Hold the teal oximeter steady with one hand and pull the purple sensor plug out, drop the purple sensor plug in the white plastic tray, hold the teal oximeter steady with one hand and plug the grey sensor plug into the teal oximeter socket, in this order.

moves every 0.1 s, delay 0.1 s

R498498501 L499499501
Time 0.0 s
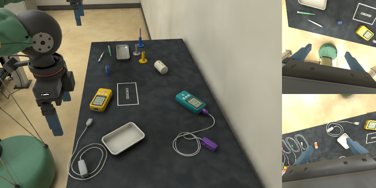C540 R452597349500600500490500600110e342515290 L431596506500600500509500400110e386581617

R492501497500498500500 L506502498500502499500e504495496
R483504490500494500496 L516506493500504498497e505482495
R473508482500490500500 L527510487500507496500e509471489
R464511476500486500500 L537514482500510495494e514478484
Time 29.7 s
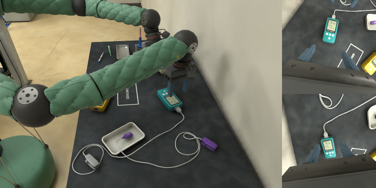C540 R539638421500600500410500456060e427596360 L523636463520588458409500458085e415598568

hold
hold
hold
hold
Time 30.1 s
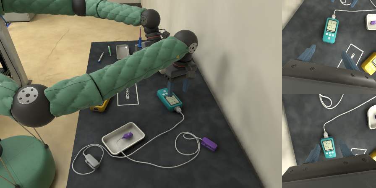C540 R539637421500600500410500456060e427596360 L523636463520588458409500458085e415598568

done
